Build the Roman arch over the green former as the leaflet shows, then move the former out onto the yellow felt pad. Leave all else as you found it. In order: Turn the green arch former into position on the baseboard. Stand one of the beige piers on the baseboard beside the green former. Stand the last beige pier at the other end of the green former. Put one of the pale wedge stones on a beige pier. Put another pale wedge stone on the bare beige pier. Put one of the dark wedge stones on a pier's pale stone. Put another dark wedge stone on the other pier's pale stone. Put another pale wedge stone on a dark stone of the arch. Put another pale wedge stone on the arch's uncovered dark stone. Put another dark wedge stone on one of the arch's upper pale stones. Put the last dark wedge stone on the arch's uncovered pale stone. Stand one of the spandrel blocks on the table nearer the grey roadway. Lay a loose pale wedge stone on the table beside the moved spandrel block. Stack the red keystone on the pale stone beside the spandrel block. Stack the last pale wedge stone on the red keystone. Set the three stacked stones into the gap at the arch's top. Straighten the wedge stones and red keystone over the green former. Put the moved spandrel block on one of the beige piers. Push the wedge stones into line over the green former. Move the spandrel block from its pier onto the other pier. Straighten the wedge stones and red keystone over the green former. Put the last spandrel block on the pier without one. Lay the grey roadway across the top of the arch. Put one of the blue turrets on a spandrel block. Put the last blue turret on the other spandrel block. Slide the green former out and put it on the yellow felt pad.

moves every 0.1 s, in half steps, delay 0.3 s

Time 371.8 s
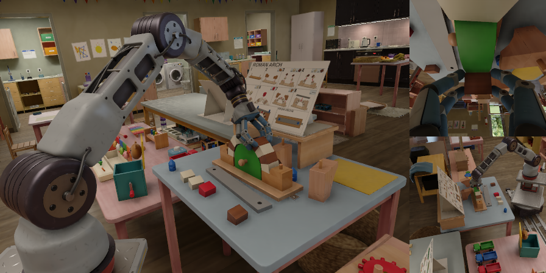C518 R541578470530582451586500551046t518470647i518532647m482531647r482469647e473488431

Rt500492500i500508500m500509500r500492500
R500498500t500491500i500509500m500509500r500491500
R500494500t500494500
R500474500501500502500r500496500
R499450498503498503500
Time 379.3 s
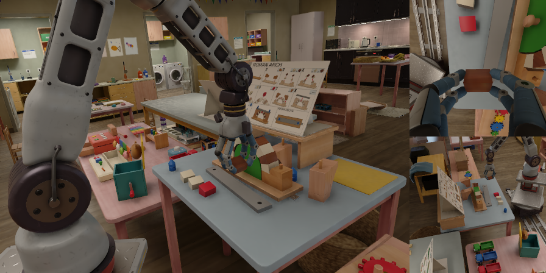C518 R519574435497600509583497556042t518472646i518530647m482529646r482471646e459455387

R527466604523502515500
R527468604524504516500
R526472606524504516500
R527482604524502516500
R526502600523502513500
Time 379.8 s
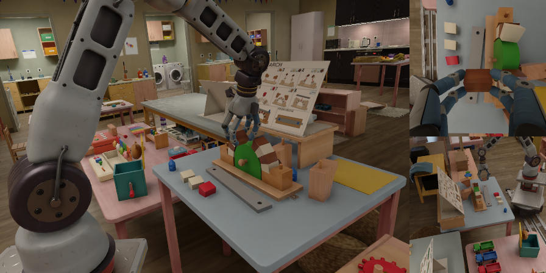C518 R525565462484595528584498553042t518472646i518530646m482529646r482471646e468461395

R523522590521504513500
R517542568519504512500
R511554539515502511500
R506550516510502507500
R503536505508500502500
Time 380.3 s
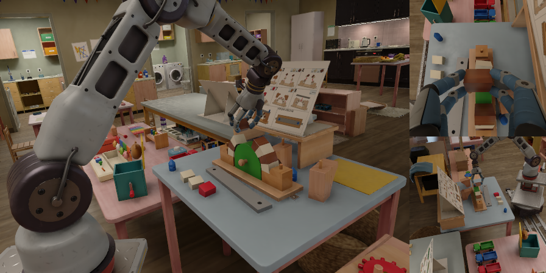C518 R530566486474585545586499551042t518472646i518530646m482529646r482471646e479473405

R500520500504500501500
R499510498
hold
hold
hold
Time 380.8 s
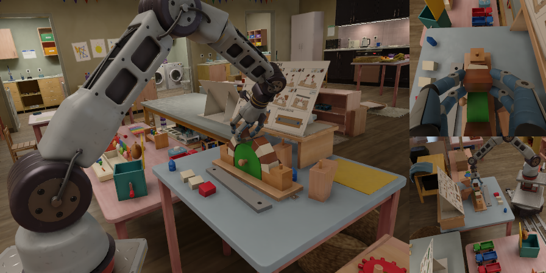C518 R531574489471581550586500551042t518472646i518530646m482529646r482471646e484477407

hold
hold
hold
hold
hold
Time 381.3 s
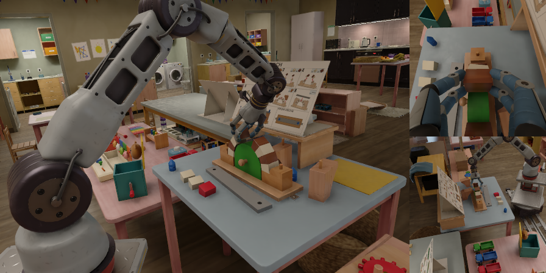C518 R531574488471582550586500551042t518472646i518530646m482529646r482471646e484477407

hold
hold
hold
hold
hold
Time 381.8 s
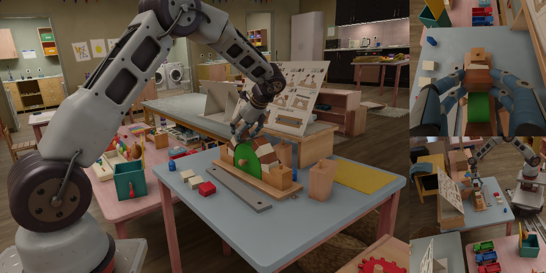C518 R531574488471582550586500551042t518472646i518530646m482529646r482471646e484477407

hold
R500508500501500498500
R500516500501498498500
R500520500501498498500
R500516500
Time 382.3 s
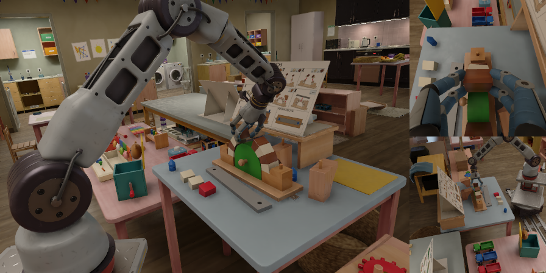C518 R531575488471582550586499551042t518472646i518530646m482529646r482471646e484477407

R500510500
hold
hold
hold
hold
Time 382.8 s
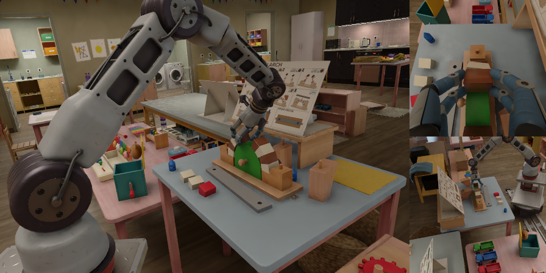C518 R531578488472582550586498552042t518472646i518530646m482529646r482471646e484478408

hold
hold
hold
hold
hold
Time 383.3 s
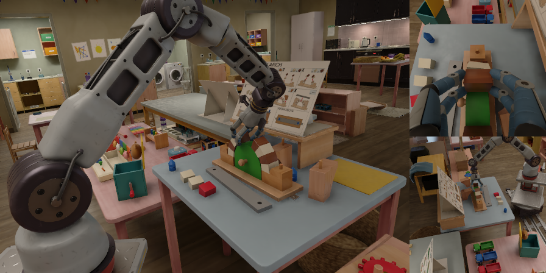C518 R531578488472582550586498552042t518472646i518530646m482529646r482471646e484478408

hold
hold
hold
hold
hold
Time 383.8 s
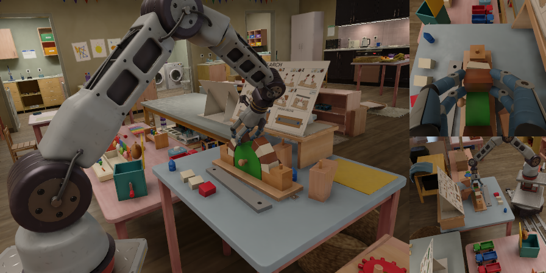C518 R531578488472582550586498552042t518472646i518530646m482529646r482471646e484478408

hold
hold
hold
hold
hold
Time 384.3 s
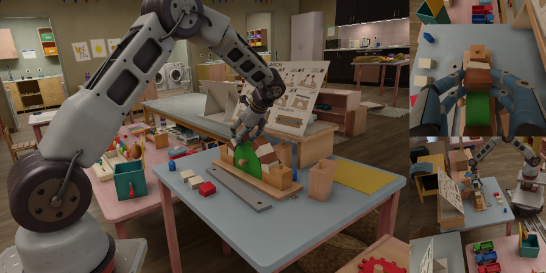C518 R531578488472582550586498552042t518472646i518530646m482529646r482471646e484478408

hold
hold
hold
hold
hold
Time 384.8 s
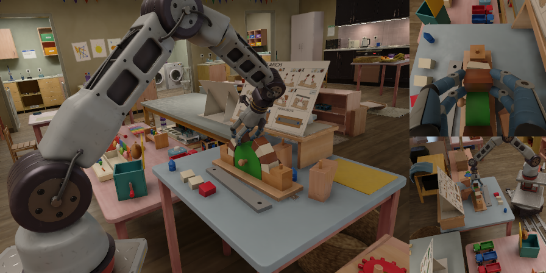C518 R531578488472582550586498552042t518472646i518530646m482529646r482471646e484478408

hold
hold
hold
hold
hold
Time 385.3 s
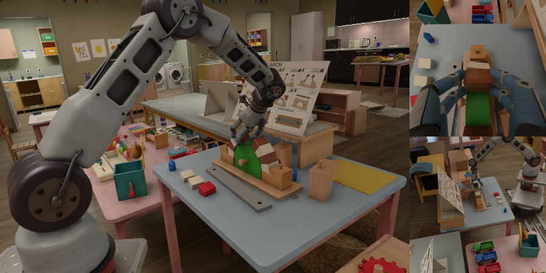C518 R531578488472582550586498552042t518472646i518530646m482529646r482471646e484478408

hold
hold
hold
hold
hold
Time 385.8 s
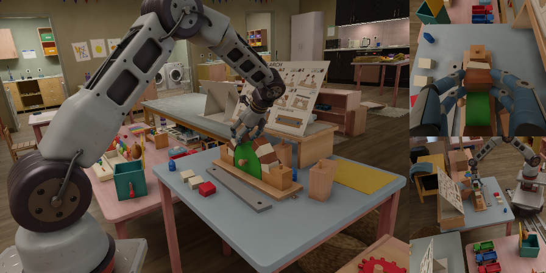C518 R531578488472582550586498552042t518472646i518530646m482529646r482471646e484478408

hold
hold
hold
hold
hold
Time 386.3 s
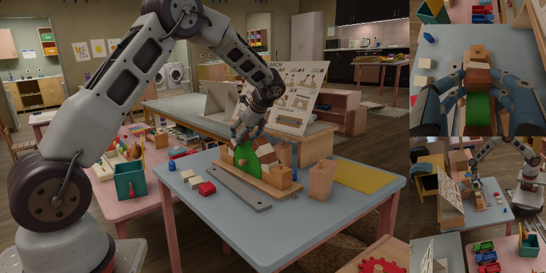C518 R531578488472582550586498552042t518472646i518530646m482529646r482471646e484478408

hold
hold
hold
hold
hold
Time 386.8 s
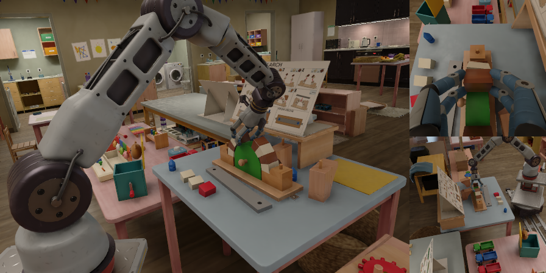C518 R531578488472582550586498552042t518472646i518530646m482529646r482471646e484478408

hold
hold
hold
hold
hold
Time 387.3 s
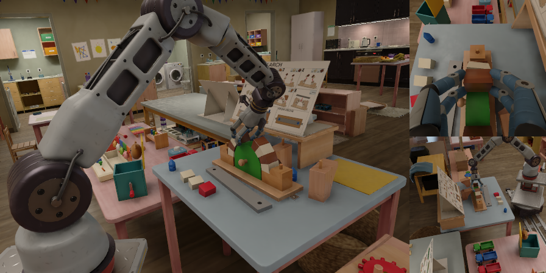C518 R531578488472582550586498552042t518472646i518530646m482529646r482471646e484478408

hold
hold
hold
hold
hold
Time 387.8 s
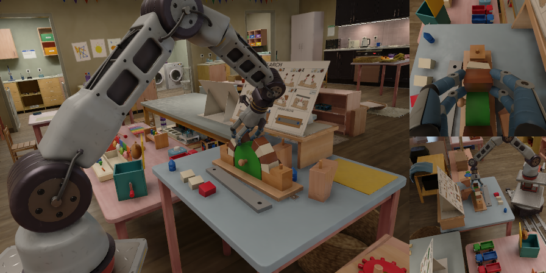C518 R531578488472582550586498552042t518472646i518530646m482529646r482471646e484478408

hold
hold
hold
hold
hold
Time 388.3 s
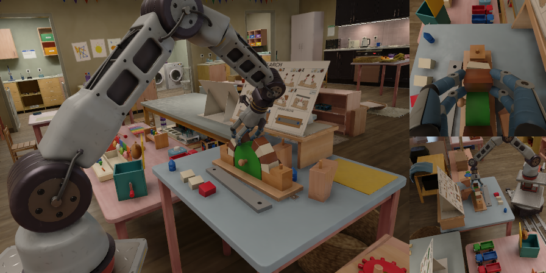C518 R531578488472582550586498552042t518472646i518530646m482529646r482471646e484478408

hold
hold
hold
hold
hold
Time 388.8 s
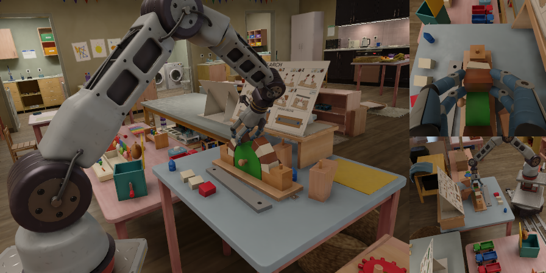C518 R531578488472582550586498552042t518472646i518530646m482529646r482471646e484478408

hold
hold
Ri500480495m500481495r500518495
Rt500506499i500490498m500491498r500509498
Rt500499500i500500501m500500501r500500501
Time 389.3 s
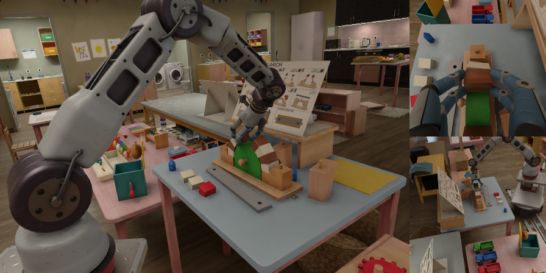C518 R531578488472582550586498552042t518472646i518530646m482529646r482471646e484478408

Ri500501500m500501500r500499500
hold
Rt500500499i500501500m500501500r500500499
Rt500499500i500501500m500501500r500499500
R500502500t500494500i500505500m500505500r500495500
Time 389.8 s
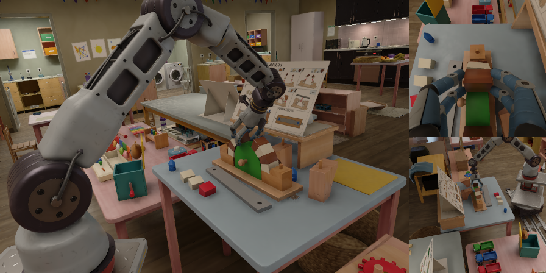C518 R531578488472582550586498552046t518470647i518531647m482531646r482469647e484478408

Rt500491500i500508500m500509500r500491500
R499502502t500492500i500508500
R497502503
R493508510494500498500
R490512520491502495500
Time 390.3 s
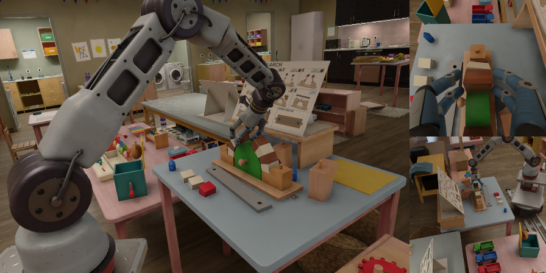C518 R531578488471582550586498552061t518461646i518538647m482538647r482462646e485478408

R488516526489502495500
R487514521491502495500
R492512514
R496506507496500499500
hold
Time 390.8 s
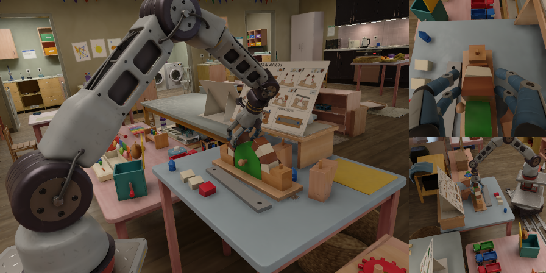C518 R528581493474586545586499551065t518460646i518541647m482540647r482460646e483479412

hold
hold
hold
hold
hold
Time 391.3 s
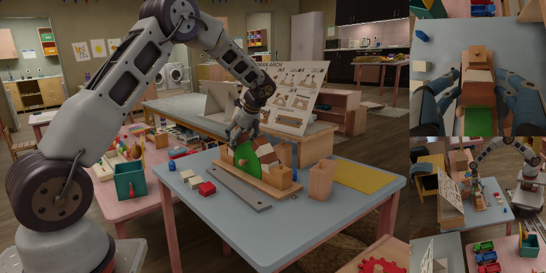C518 R528582494475587543586500551065t518460646i518541647m482540647r482460646e482480413

hold
hold
hold
hold
hold
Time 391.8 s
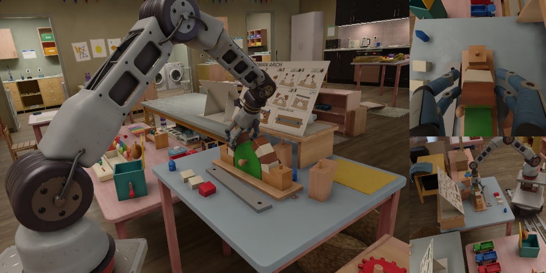C518 R528582494475587543586500551065t518460646i518541647m482540647r482460646e482480413

hold
hold
R500502500t500503500i500497500m500497500r500503500
Rt500505500i500495500m500495500r500505500
Rm500495500
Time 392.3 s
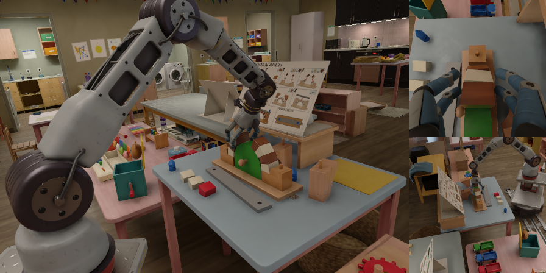C518 R528582494475587543586500551065t518460646i518541647m482540647r482460646e482480413

Rt500505500i500495500m500495500r500505500
Rt500505500i500495500m500495500r500505500
Rt500505500i500495500m500495500r500505500
Rt500505500i500495500m500495500r500505500
Rt500505500i500495500m500495500r500505500
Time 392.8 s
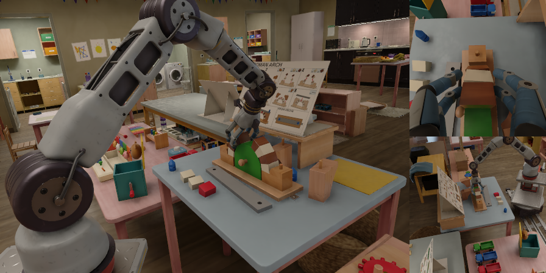C518 R528582494475587543586500551051t518467646i518534647m482534647r482466646e483480413

Rt500505500i500500499m500495500r500499500
Rt500502500i500496499m500497500r500503500
Rt500506498i500487497m500489497r500512497
Rt500512497i500479495m500482495r500520495
Rt500514496i500478494m500480494r500522494
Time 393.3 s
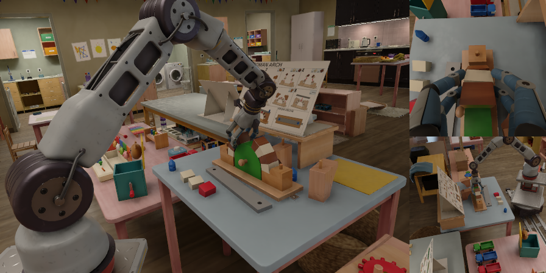C518 R528582494475587543586500551045t519472647i518533647m482529647r482468647e482480413

hold
hold
hold
hold
hold
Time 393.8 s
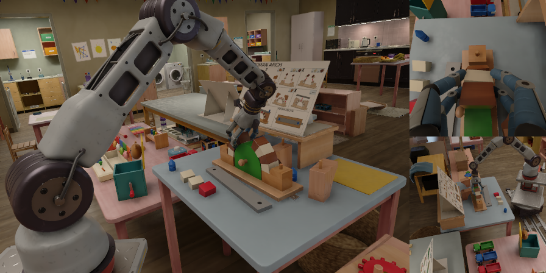C518 R528582494475587543586500551042t519473646i518531646m482528646r482470646e483480413

hold
hold
hold
hold
hold
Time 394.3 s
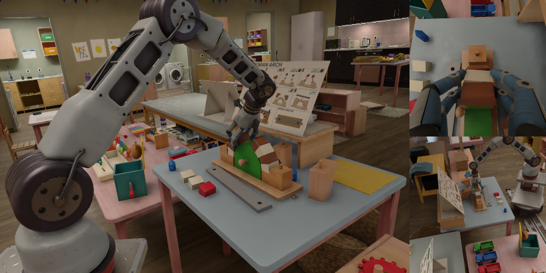C518 R528582494475587543586500551042t519473646i518531646m482528646r482470646e483480413

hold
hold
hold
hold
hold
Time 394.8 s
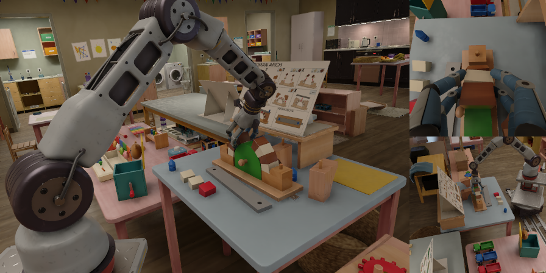C518 R528582494475587543586500551042t519473646i518531646m482528646r482470646e483480413

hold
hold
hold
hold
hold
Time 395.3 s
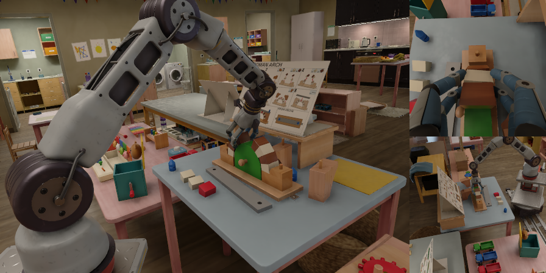C518 R528582494475587543586500551042t519473646i518531646m482528646r482470646e483480413

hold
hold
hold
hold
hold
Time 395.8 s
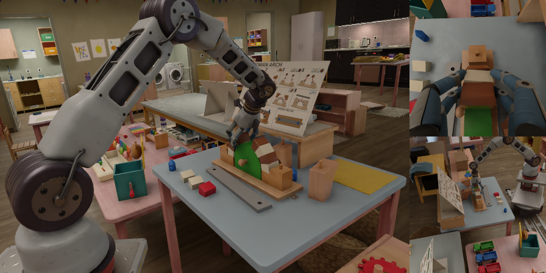C518 R528582494475587543586500551042t519473646i518531646m482528646r482470646e483480413

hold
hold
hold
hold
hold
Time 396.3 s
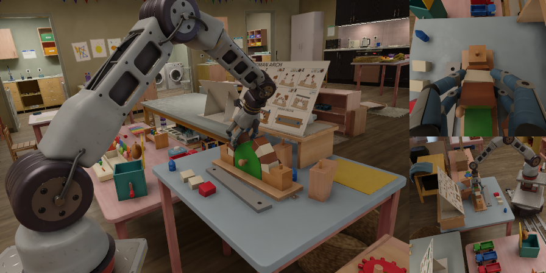C518 R528582494475587543586500551042t519473646i518531646m482528646r482470646e483480413

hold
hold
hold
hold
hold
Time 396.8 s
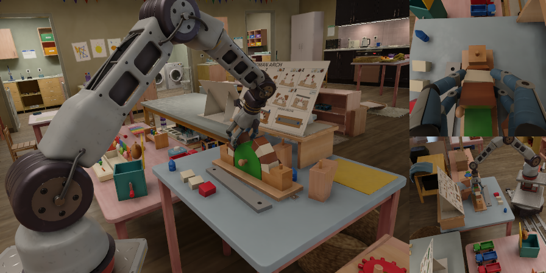C518 R528582494475587543586500551042t519473646i518531646m482528646r482470646e483480413

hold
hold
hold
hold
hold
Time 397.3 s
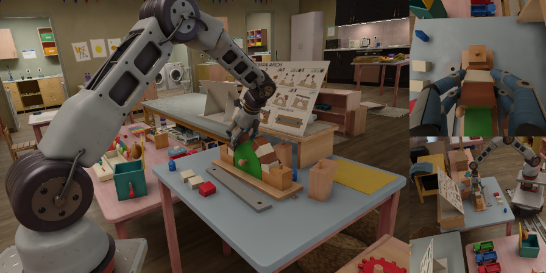C518 R528582494475587543586500551042t519473646i518531646m482528646r482470646e483480413

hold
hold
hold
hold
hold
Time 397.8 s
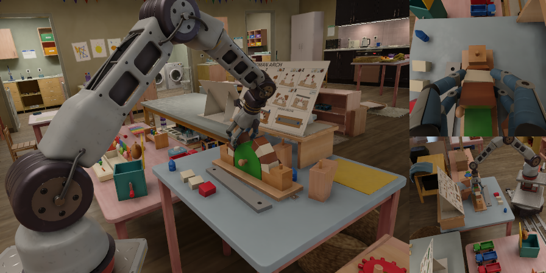C518 R528582494475587543586500551042t519473646i518531646m482528646r482470646e483480413

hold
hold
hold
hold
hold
